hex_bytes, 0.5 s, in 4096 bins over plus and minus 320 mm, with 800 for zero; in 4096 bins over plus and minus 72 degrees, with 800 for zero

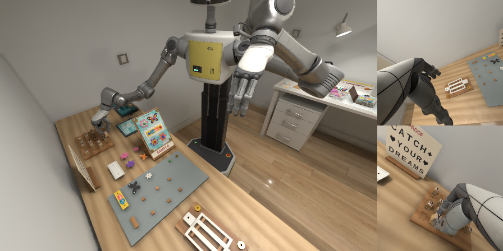R -543 619 732, 0 100 0, -76 0 -65, 4, tips 16 36 134, 17 64 136, 7 47 72, -11 45 64. L 142 238 409, 0 100 0, 52 0 85, 104, tips 9 10 133, 25 -112 135, 7 -113 135, -11 -113 131. Base. Camera 712, -3 63 78, 100 4 0

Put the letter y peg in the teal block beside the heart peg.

59C66A7BC800800800FFF8008018068008008008018047E68008057F08048037FE800800800000800800800800800800800800800800800800800800800
